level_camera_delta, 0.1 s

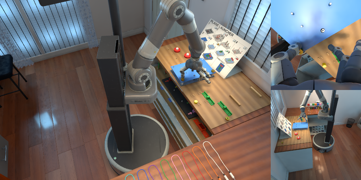R 357 1075 1032, 2 100 -2, 95 -3 -31, 91, tips 0 -61 176, 30 125 157, 0 53 178, -30 125 157. Base. Camera 1955, -4 76 65, 100 5 0

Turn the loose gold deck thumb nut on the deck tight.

R510500490500500500491t500510500i500500500m500499500r500500500 B500500500
